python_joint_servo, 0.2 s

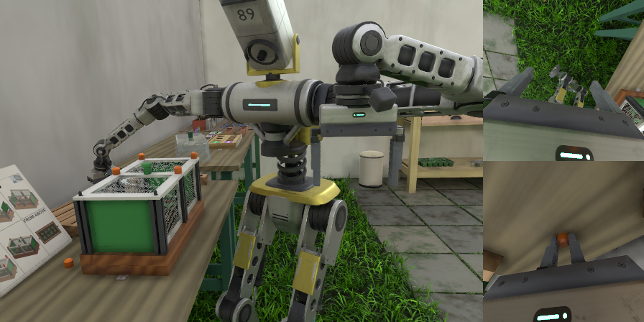R joints 93 91 -138 53 -71 46 -133, 209 -759 17, 1 -23 -97, 100 5 0, 21. L joints 113 80 -93 115 -78 106 -113, 350 361 292, 0 0 -100, 50 -87 0, 110. Torso joints 396. Base. Camera 877 557 457, -75 -62 -23, -63 78 -5
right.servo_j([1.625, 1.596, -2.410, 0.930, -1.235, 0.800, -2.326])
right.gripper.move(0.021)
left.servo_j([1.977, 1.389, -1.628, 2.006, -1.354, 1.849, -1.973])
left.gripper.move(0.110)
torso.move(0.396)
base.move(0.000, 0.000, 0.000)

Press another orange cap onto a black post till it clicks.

right.servo_j([1.614, 1.644, -2.291, 0.977, -1.353, 0.863, -2.284])
right.gripper.move(0.000)
left.servo_j([1.971, 1.393, -1.632, 2.010, -1.359, 1.841, -1.975])
torso.move(0.399)
